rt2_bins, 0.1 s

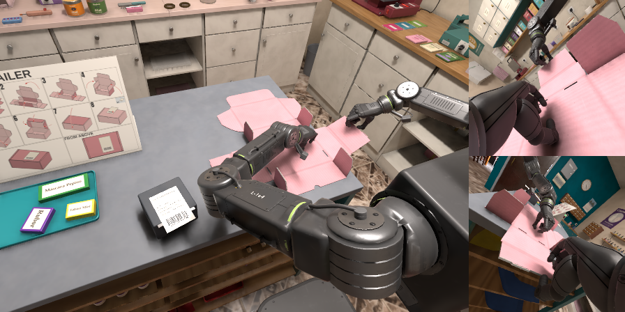R 510 -264 38, 9 29 -95, 27 91 30, 16, tips 13 19 89, 14 59 91, 6 37 62, -8 33 56, -18 33 50. L 508 -76 8, 11 -31 -95, -31 89 -33, 15, tips 13 -20 91, 14 -58 92, 5 -36 63, -8 -33 55, -18 -32 50. Base. Camera 3 441 685, 60 -28 -75, -37 -93 5

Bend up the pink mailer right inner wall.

0 128 128 128 128 128 128 252 128 128 128 128 128 128 128 128 128 128 128 128 128 128 128 128 128 128 128 128 128 212 128 128 128 128 128 128 128 128 128 128 128 128 128 128 128 128 128 128
